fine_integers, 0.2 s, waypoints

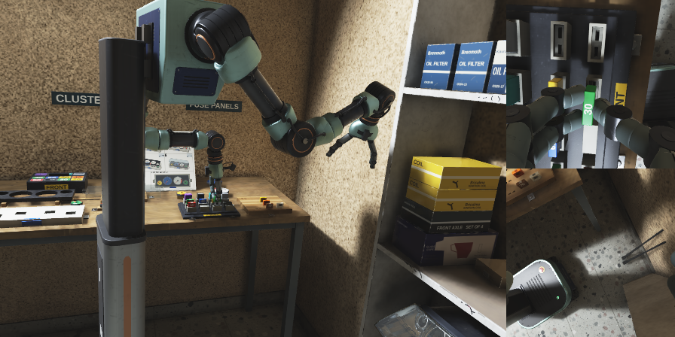R 608 -131 317, 9 42 -90, 85 -50 -15, 126, tips 0 -75 146, 12 74 147, -12 74 147. L 306 273 76, 14 6 -99, -16 -98 -8, 2, tips 0 8 144, 12 -10 146, -12 -11 146. Base. Camera -286 -1057 561, 48 85 -24, 88 -47 7
60771,-13122,31683,-24272,-13418,-4177,12610,0,-7488,14559,1151,7363,14674,-1151,7363,14674,30625,27274,7632,-30552,2558,-2014,173,0,818,14440,1152,-1043,14632,-1152,-1087,14614,0,0,0

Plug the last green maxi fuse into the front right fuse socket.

60806,-13129,31654,-24269,-13418,-4184,12610,0,-7487,14560,1152,7360,14675,-1151,7360,14675,30622,27225,7053,-30560,2387,-1997,0,0,-2885,11537,1152,2365,12535,-1151,2172,12675,1,2,-1
